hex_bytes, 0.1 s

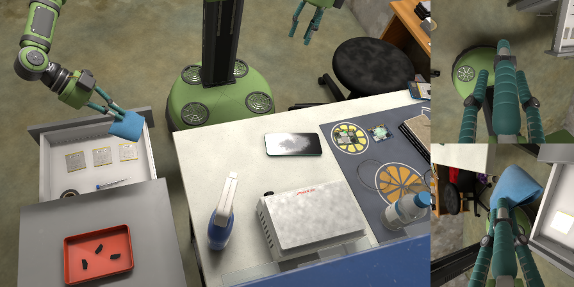R -214 729 515, 77 62 -15, -47 39 -79, 8. L 279 637 739, -22 90 -37, -67 -41 -62, 46. Camera 1051, 5 86 51, 100 -5 0

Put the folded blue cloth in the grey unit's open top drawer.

7F88017EE800800800F5E8008008008008008008C8
